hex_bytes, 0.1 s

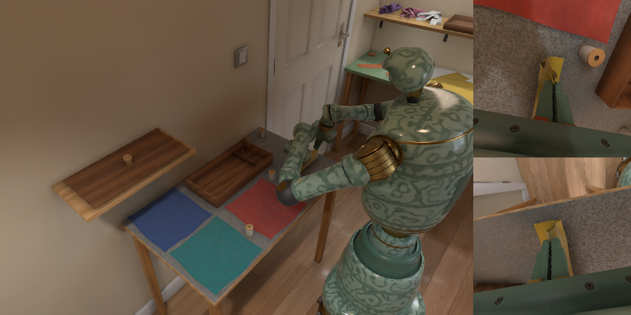R 352 1029 1336, -16 98 15, 73 22 -65, 2. L 217 1028 1187, -15 98 14, -72 -20 66, 2. Base. Camera 1106, -2 63 78, 100 3 0

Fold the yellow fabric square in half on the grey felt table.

80486682D85A7FF7FEFC780378881A7A87FC7FFFFF800800800
